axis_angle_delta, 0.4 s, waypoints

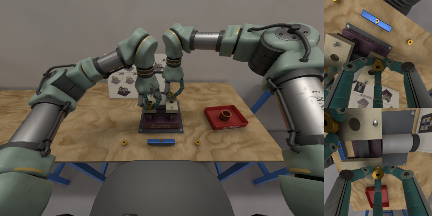R 547 -46 188, 0 0 -100, 84 -54 0, 28, tips 0 -22 146, 19 11 147, -19 11 146. L 467 59 187, 0 0 -100, -85 53 0, 27, tips 0 21 147, 19 -11 147, -19 -11 147. Base. Head 0 45. Camera 108 0 529, 70 0 -71, 0 -100 0

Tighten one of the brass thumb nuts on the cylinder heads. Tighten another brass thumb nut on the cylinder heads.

right position: 0.0 0.0 0.0; rotation: 0.00 0.00 -1.00 15.1; gripper: 0.9; thumb: 0.0 0.4 0.0; index: -0.6 -0.4 -0.2; middle: 0.5 -0.3 -0.2
left rotation: 0.00 0.01 -1.00 15.2; gripper: 0.8; thumb: 0.0 -1.1 -0.6; index: -1.4 0.8 -0.8; middle: 1.3 0.8 -0.7
base: 0.0 0.0 0.0
head: 0.1 -0.1
